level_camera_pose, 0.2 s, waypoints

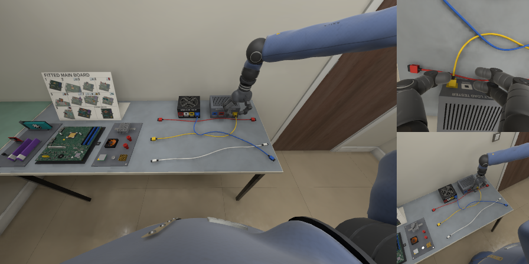R 222 560 600, -6 100 0, -99 -6 -10, 45, tips 0 -35 158, 15 33 160, -15 33 160. Base. Camera 1449, 0 77 63, 100 0 0
R555640400494600500401494490045t500500500i500500500m500500500 B500500500

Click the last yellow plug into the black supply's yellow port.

R543638395495600498404494472046i500500501
